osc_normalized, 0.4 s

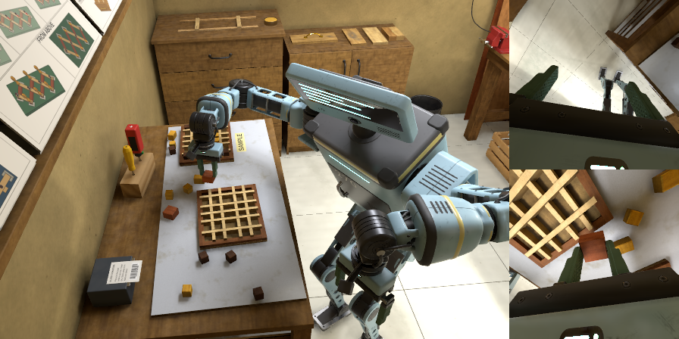R 438 -404 106, 1 0 -100, 64 -77 0, 38. L 477 337 252, 0 0 -100, 0 -100 0, 110. Base. Camera 956 653 1057, -44 -64 -63, -81 58 -3

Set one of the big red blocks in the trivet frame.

[-0.063, 0.414, -0.026, 0.002, -0.013, 0.435, 0.49, 0.000, 0.000, 0.000, 0.000, 0.000, 0.000, -1.00, 0.000, 0.000, 0.000]
